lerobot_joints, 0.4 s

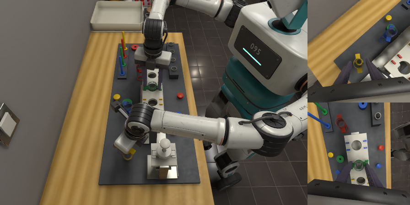R joints 104 32 -95 93 -78 92 6, 478 -133 158, 0 0 -100, -82 57 0, 51. L joints 97 12 -104 48 -70 70 -21, 657 71 106, 17 -24 -96, -81 -58 0, 54. Torso joints 392. Base. Camera 691 401 777, -23 -57 -79, -93 36 2
{"right_j1.pos": 104.4, "right_j2.pos": 31.8, "right_j3.pos": -95.0, "right_j4.pos": 93.4, "right_j5.pos": -77.8, "right_j6.pos": 91.6, "right_j7.pos": 6.3, "right_grip.pos": 40, "left_j1.pos": 97.4, "left_j2.pos": 12.1, "left_j3.pos": -103.8, "left_j4.pos": 48.1, "left_j5.pos": -70.3, "left_j6.pos": 69.7, "left_j7.pos": -21.0, "left_grip.pos": 42, "t1.pos": 391.5, "forward.pos": 0.0, "left.pos": 0.0, "turn_left.pos": 0.0}

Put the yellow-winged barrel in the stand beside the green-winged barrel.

{"right_j1.pos": 105.3, "right_j2.pos": 31.8, "right_j3.pos": -95.3, "right_j4.pos": 93.3, "right_j5.pos": -77.1, "right_j6.pos": 91.8, "right_j7.pos": 6.2, "right_grip.pos": 40, "left_j1.pos": 97.8, "left_j2.pos": 12.2, "left_j3.pos": -103.7, "left_j4.pos": 48.4, "left_j5.pos": -70.2, "left_j6.pos": 70.1, "left_j7.pos": -20.8, "left_grip.pos": 25, "t1.pos": 392.0, "forward.pos": 0.0, "left.pos": 0.0, "turn_left.pos": 0.0}
